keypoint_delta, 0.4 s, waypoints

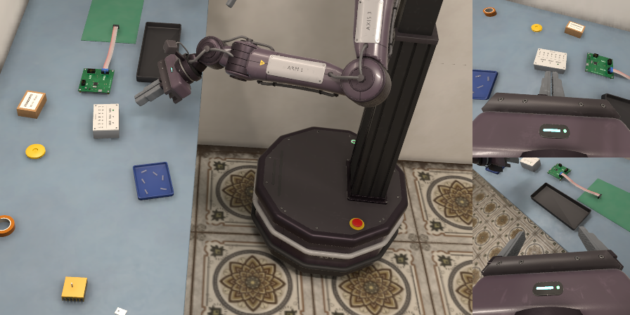R 11 1055 1610, -51 66 -56, -72 4 70, 110. L -153 1112 1237, -80 57 -18, -22 0 98, 3. Camera 1187, 5 72 69, 100 -7 0

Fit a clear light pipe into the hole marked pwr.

R500500500500500500500500500 L480520494483468491481468499
